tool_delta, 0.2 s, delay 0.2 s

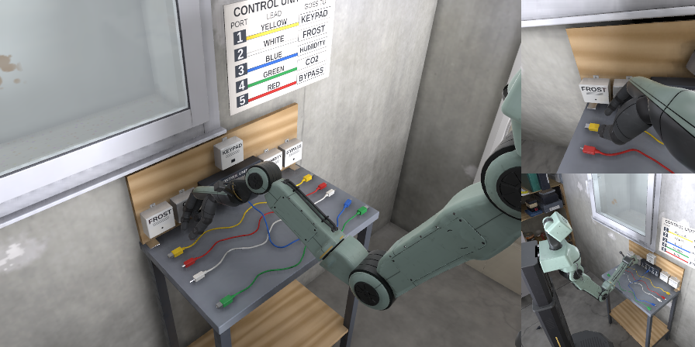R -196 765 835, -50 79 -36, -55 3 83, 12, tips 19 35 148, 21 78 150, 7 53 89, -13 49 80. Base. Camera 834, -1 58 82, 100 1 0

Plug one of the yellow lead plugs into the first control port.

R495500507500500500499t500500500i500499500m500500500r500499500 B500500500
